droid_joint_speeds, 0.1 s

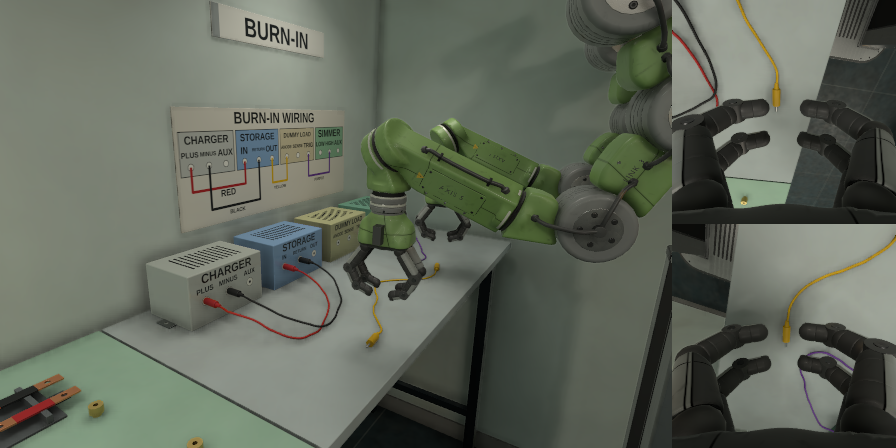R joints -16 -23 44 94 115 153 110, 379 -110 93, 0 0 -100, 93 36 0, 28, tips 18 -22 131, 18 22 131, -18 21 130, -18 -22 131. L joints 14 -32 47 99 117 151 110, 346 270 94, 1 0 -100, -99 -12 -1, 27, tips 19 22 131, 18 -21 130, -18 -22 131, -18 22 131. Torso joints 811. Base. Camera 49 879 397, 53 -81 -25, -83 -55 1

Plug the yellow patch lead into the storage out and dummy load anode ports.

[-0.02, -0.06, 0.03, 0.05, -0.02, 0.02, 0.00, 0.78, 0.000, 0.000, 0.000, 0.000, 0.000, 0.000, 0.000, 0.000, 0.000, 0.000, 0.000, 0.000, 0.02, -0.05, 0.01, 0.06, 0.01, 0.00, -0.02, 0.78, 0.000, 0.000, 0.000, 0.000, 0.000, 0.000, 0.000, 0.000, 0.000, 0.000, 0.000, 0.000, 0.000, 0.005, -0.003, 0.00]
